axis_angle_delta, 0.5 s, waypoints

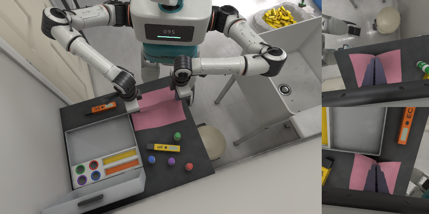R 443 -132 65, 0 0 -100, -93 -37 0, 3. L 365 60 64, 0 0 -100, 93 37 0, 2. Base. Camera 751 29 921, -36 -5 -93, -8 100 -2

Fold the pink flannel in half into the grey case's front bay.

right position: 1.9 -1.5 10.6; rotation: -0.24 -0.97 -0.05 1.6; gripper: 0.5
left position: 1.9 -1.5 10.4; rotation: -0.52 -0.85 0.01 2.0; gripper: 0.0
base: 0.0 0.0 0.0
